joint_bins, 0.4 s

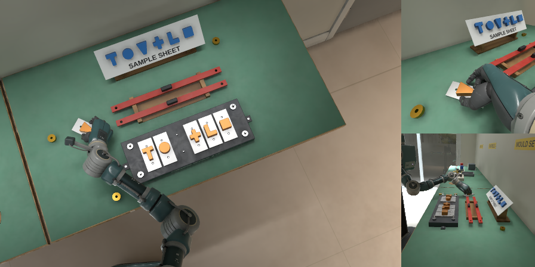R joints 45 14 -54 87 9 -66 98, 667 72 32, 30 54 -79, 87 -49 0, 24, tips 15 19 124, 15 72 126, 6 44 74, -10 40 66, -22 39 60. Torso joints 660. Base. Camera 213 -291 1485, 27 -2 -96, -7 -100 0

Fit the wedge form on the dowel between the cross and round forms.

127 128 128 127 127 129 128 37 128 132 128 128 123 128 128 128 128 128 128 128 128 128 128 128 128 128 128
